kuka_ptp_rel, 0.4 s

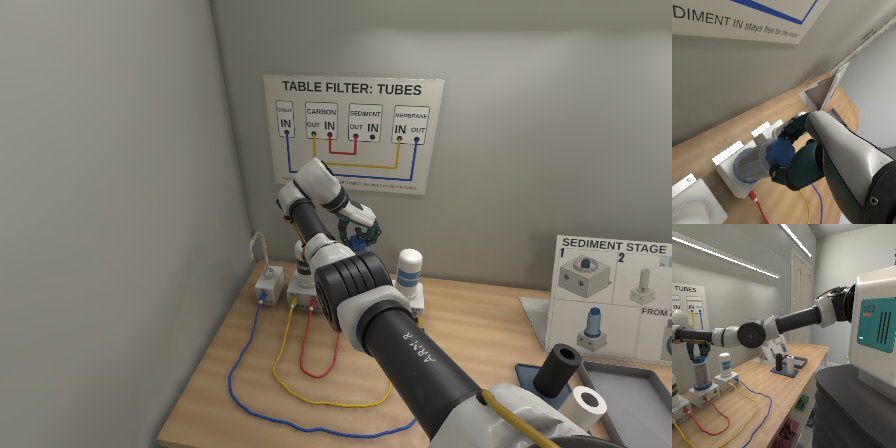R joints 67 15 28 -31 -100 95, 575 -487 234, 0 0 -100, -39 -92 0, 38, tips 16 21 124, 23 74 125, 6 74 125, -10 40 65, -22 39 58. Torso joints 422. Base. Head -36 33. Camera 68 -57 725, 68 -49 -55, -58 -81 0

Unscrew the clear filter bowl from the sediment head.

PTP_REL {A1 -12.60, A2 2.34, A3 24.67, A4 6.07, A5 3.25, A6 -25.36}
GRIP(21.4)
SET_thumb({thumb_x 2.9, thumb_y 16.4, thumb_z -8.9})
SET_index({index_x -0.5, index_y -11.4, index_z -4.5})
SET_middle({middle_x 0.0, middle_y -11.0, middle_z -4.3})
SET_ring({ring_x 0.1, ring_y -0.1, ring_z -2.3})
SET_little({little_x 0.9, little_y 1.1, little_z -2.8})
